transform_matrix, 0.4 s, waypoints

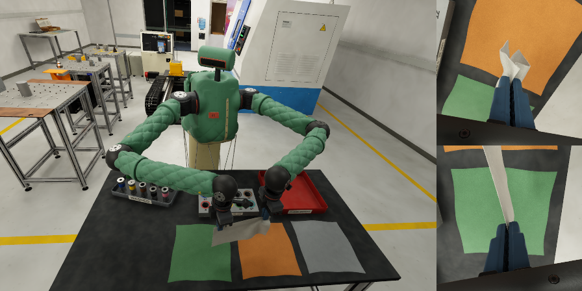R 863 -255 1048, -1 1 -100, 100 -6 -1, 2. L 874 -61 1049, 0 -1 -100, 100 -6 0, 2. Base. Camera 1300 -474 1747, -77 32 -56, 34 94 7
right matrix: 0.060 0.998 -0.006 0.863 0.998 -0.060 0.008 -0.255 0.008 -0.007 -1.000 1.048; gripper: 0.002
left matrix: 0.059 0.998 0.002 0.874 0.998 -0.059 -0.005 -0.061 -0.005 0.003 -1.000 1.049; gripper: 0.002
base: 0.000 0.000 0.000

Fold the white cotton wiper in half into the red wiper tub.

right matrix: 0.069 0.998 -0.007 0.858 0.998 -0.069 0.009 -0.238 0.008 -0.007 -1.000 1.047; gripper: 0.000
left matrix: 0.068 0.998 0.001 0.870 0.998 -0.068 -0.003 -0.044 -0.003 0.001 -1.000 1.049; gripper: 0.000
base: 0.000 0.000 -0.001
